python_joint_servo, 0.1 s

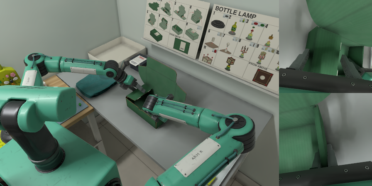R joints 101 24 -110 110 65 -76 104, 593 -65 20, 46 -9 -88, -21 -98 -1, 9. L joints 101 49 -104 108 90 -43 56, 639 134 98, 39 -50 -77, -18 -87 47, 79. Torso joints 446. Base. Camera -18 -377 837, 58 45 -67, 57 -82 -5
right.servo_j([1.758, 0.421, -1.924, 1.925, 1.137, -1.327, 1.819])
right.gripper.move(0.009)
left.servo_j([1.771, 0.847, -1.818, 1.882, 1.568, -0.757, 0.981])
left.gripper.move(0.079)
torso.move(0.446)
base.move(0.000, 0.000, 0.000)

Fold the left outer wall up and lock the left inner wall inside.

right.servo_j([1.747, 0.417, -1.948, 1.930, 1.078, -1.322, 1.847])
left.servo_j([1.757, 0.860, -1.824, 1.889, 1.531, -0.731, 0.993])
left.gripper.move(0.051)
torso.move(0.444)
